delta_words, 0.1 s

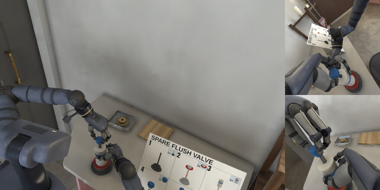R -154 966 749, -80 52 29, 34 0 94, 32, tips 21 15 124, 15 78 125, 6 45 63, -10 43 56, -22 41 51. L -163 871 752, -1 100 0, -93 -1 37, 26, tips 15 -27 124, 24 -68 125, 6 -68 125, -10 -42 56, -22 -42 51. Base. Camera 1078, 3 63 78, 100 -4 0

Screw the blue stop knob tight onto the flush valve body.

R down 3 tipaway 0 close 15t499533492i504468491m500500500r500500500l500500500 L right 1 cw 25 close 15t501483495i499510498m500509497r500500500l501500500 B500500500
